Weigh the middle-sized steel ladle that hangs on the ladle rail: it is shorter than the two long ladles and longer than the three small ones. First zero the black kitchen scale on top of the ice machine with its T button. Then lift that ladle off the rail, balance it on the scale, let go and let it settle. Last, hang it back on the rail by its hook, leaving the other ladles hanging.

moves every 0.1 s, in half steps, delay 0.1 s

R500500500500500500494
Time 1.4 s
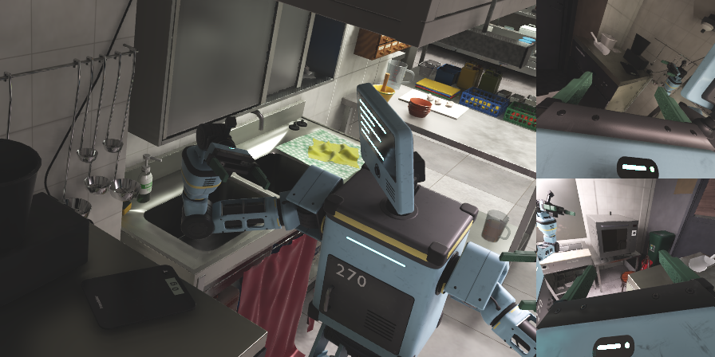C527 R515672578547507412416471453110e486744644 L650668510401507491490474596110e726738516

R498504498502504500500
R491508496506508497484
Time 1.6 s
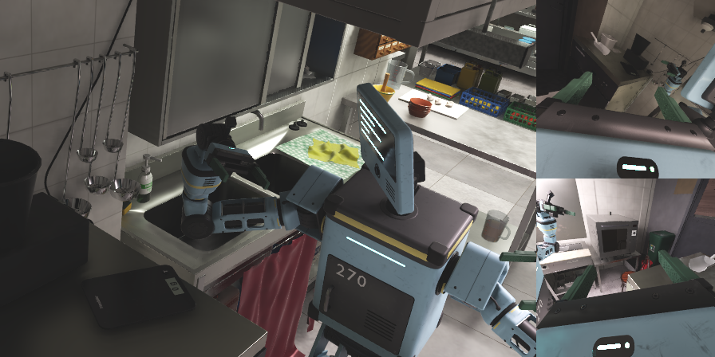C527 R515672577546507412416472454104e486744644 L650668510401507491490474596110e726738516

R484514491509514494500
R479520485513520494486
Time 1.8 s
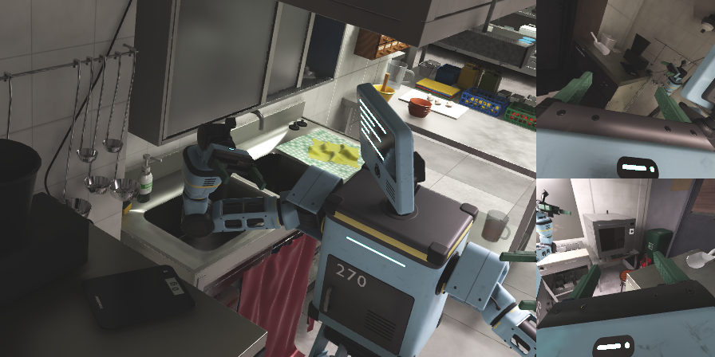C527 R513674576542509410413475457093e485744646 L650668510401507491490474596110e726738516

R475524484517526493500
R471526485519528493487
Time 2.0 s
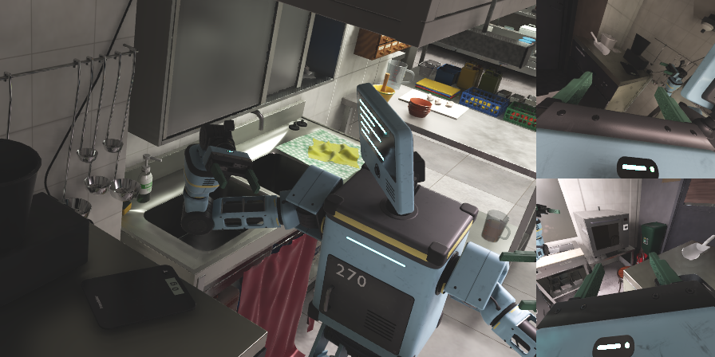C527 R511676575536513407410479462079e485743648 L650668510401507491490474596110e726738516

R471528485519530491500
R471528483519530491488
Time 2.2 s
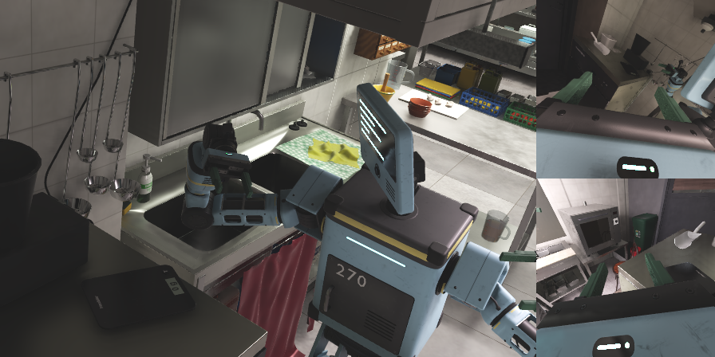C527 R507680573523520405405485474066e485740653 L650668510401507491490474596110e726738516

R471528483519530491500
R471528485521530492488
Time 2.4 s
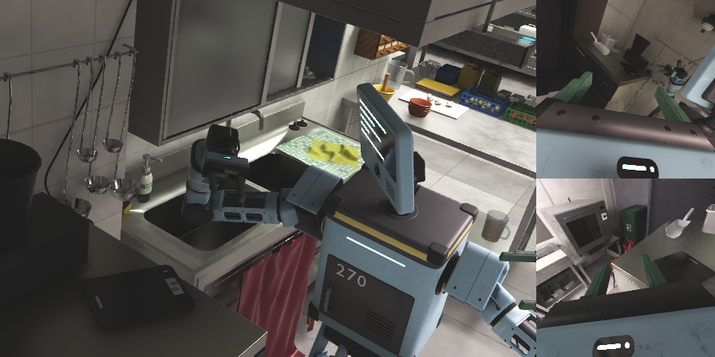C527 R504683571513526404402490484054e485738656 L650668510401507491490474596110e726738516

R471530485521530492500
R471528487519530491489
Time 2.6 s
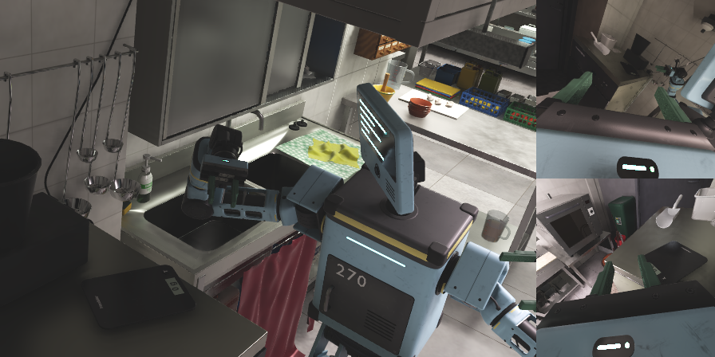C527 R501685569506532405401493492042e484736657 L650668510401507491490474596110e726738516

R471528487519528491500
R471528487519528491490
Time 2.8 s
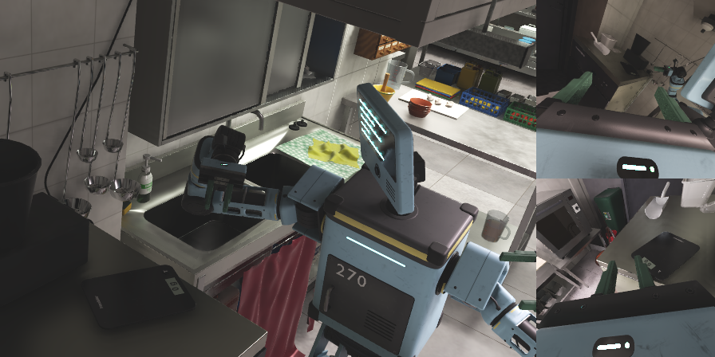C527 R498688568496538408400497503031e484733658 L650668510401507491490474596110e726738516

R471528487519530491500
R474528489519530493492
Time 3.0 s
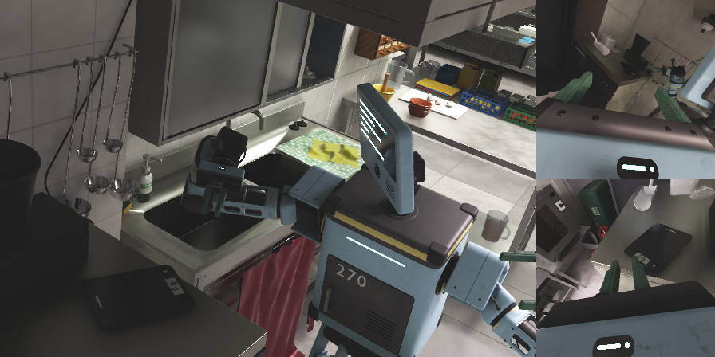C527 R495692566488545412401500514021e483731656 L650668510401507491490474596110e726738516

R474530489519530493500
R473532487521530490495
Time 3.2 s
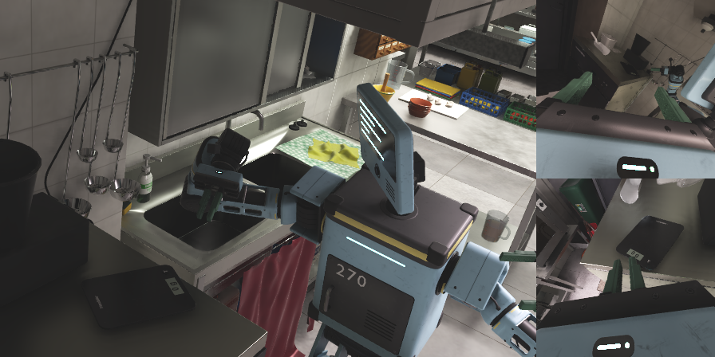C527 R492695565480552417403502525013e483728653 L650668510401507491490474596110e726738516

R471534485521530490500
R469538483519528491493
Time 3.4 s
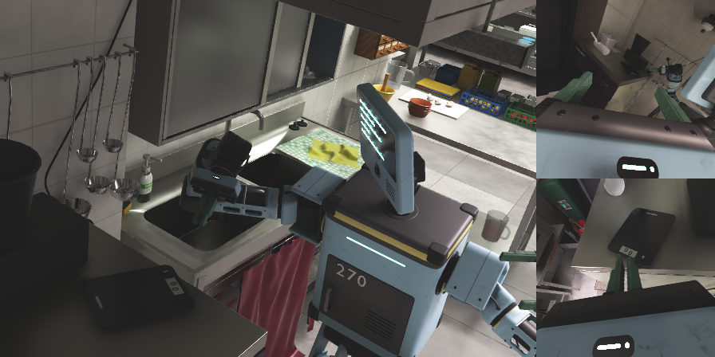C527 R488699563471561426408503539007e483726647 L650668510401507491490474596110e726738516

R468546479519528491500e500484478
R465550476519530493500e499478482
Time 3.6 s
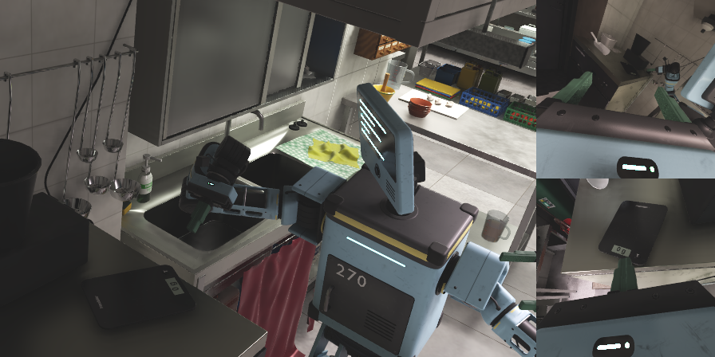C527 R485704560466567434413504548000e483725645 L650668510401507491490474596110e726738516

R463552474519528493500e500482480
R464556470517524493500e502490477
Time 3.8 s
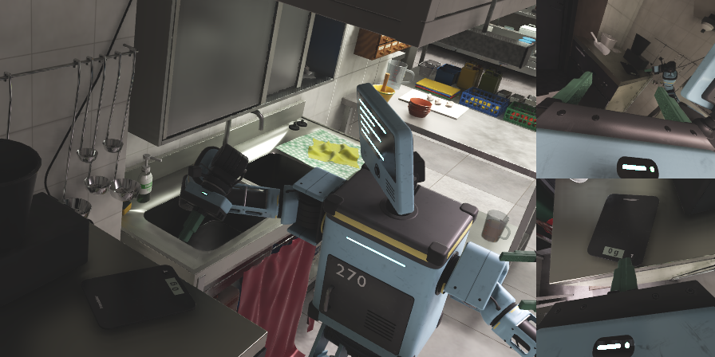C527 R480710558461573443419502558000e483723642 L650668510401507491490474596110e726738516

R469546473513520494500e502494477
R478538480509514496500
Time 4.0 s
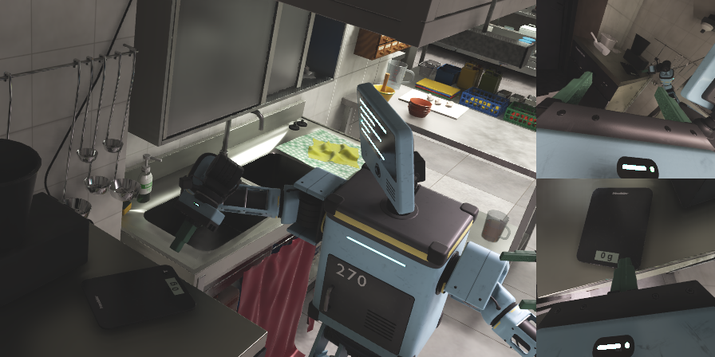C527 R477715554459576450423501564000e483722640 L650668510401507491490474596110e726738516

R488522490504508499500
R495506497
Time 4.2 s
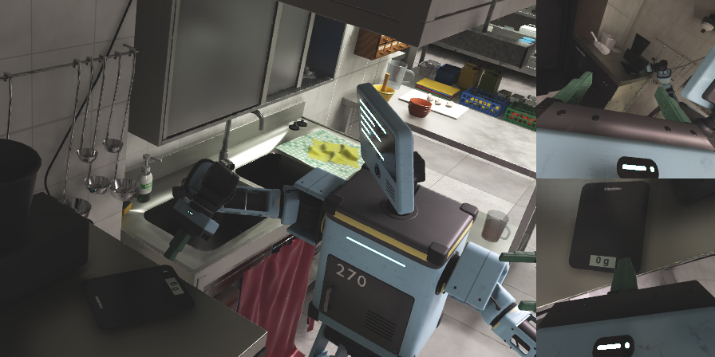C527 R475718553458578453426500567000e483723638 L650668510401507491490474596110e726738516

hold
hold
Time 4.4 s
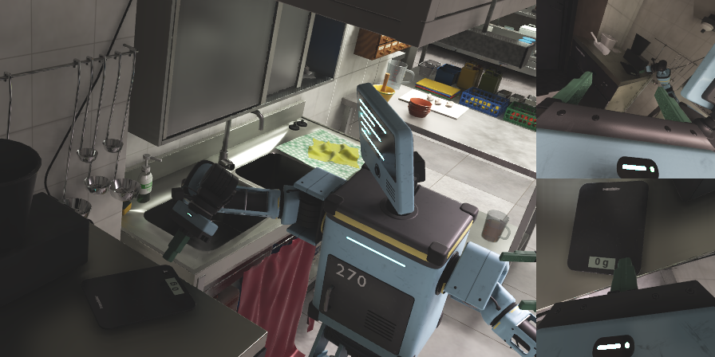C527 R475718553457577453426500567000e483723638 L650668510401507491490474596110e726738516

hold
R500504498
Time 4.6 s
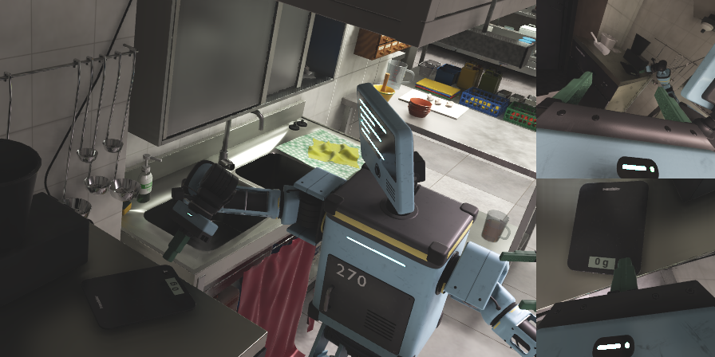C527 R475718553457577453426500567000e483723638 L650668510401507491490474596110e726738516

R500508498
R497508496
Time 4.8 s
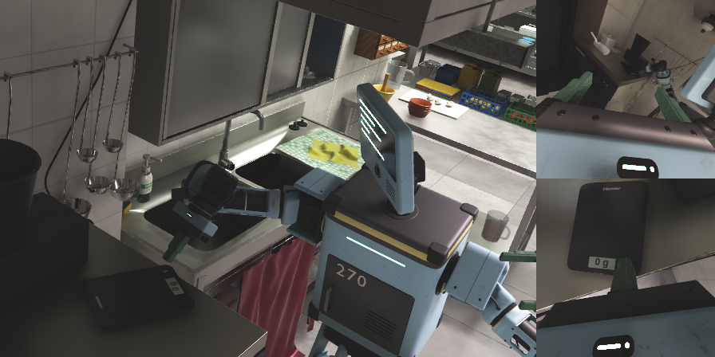C527 R475719553457577453426500567000e483723638 L650668510401507491490474596110e726738516

R497508496
R499510496
